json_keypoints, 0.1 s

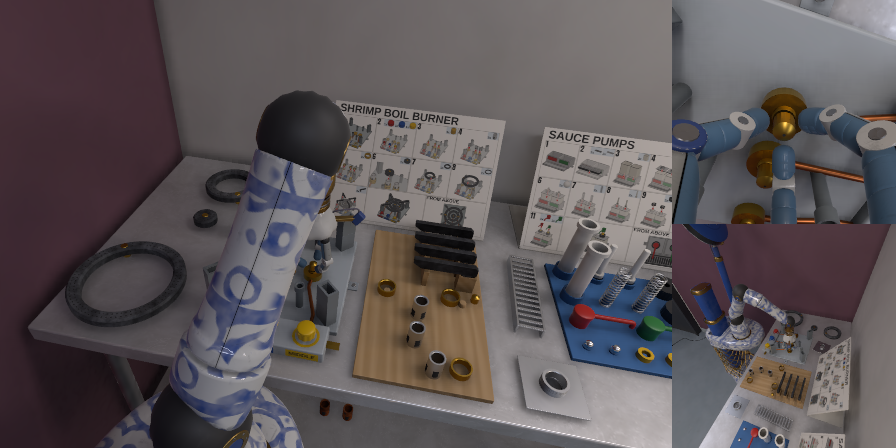R 500 -33 57, 0 -1 -100, -97 23 0, 25, tips 0 -21 146, 18 10 146, -18 10 146. Base. Camera -159 -168 701, 77 11 -62, 18 -98 6
{"arm": {"points": [500.4, -32.0, 177.3, 522.4, -37.9, 57.3, 478.3, -27.4, 57.2], "thumb": [0.0, -20.8, 146.1], "index": [17.8, 10.2, 146.1], "middle": [-18.1, 10.2, 146.3]}, "base": [0.0, 0.0, 0.000]}

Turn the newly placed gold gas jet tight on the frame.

{"arm": {"points": [500.4, -33.0, 173.0, 523.2, -32.2, 53.0, 477.9, -35.0, 53.0], "thumb": [0.0, -20.9, 146.1], "index": [17.9, 10.3, 146.1], "middle": [-18.2, 10.2, 146.3]}, "base": [0.1, 0.2, 0.000]}
